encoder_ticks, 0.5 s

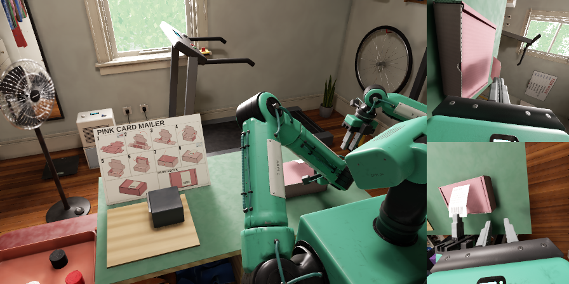R joints 98 62 -78 107 -71 94 -128, 536 -295 195, 2 26 -97, -5 -96 -26, 28. L joints 125 -12 -120 110 51 -81 -137, 550 -143 149, 92 -6 -39, 39 -1 92, 0. Torso joints 577. Base. Camera -248 456 844, 81 -23 -54, -28 -96 -2
3163,2753,1156,3271,1238,3123,590,28,3472,1910,687,3299,2623,1130,487,0,577,0,0,2048

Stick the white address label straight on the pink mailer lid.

3165,2613,1120,3211,1168,3134,654,28,3416,1915,675,3284,2576,1107,487,0,578,0,0,2048
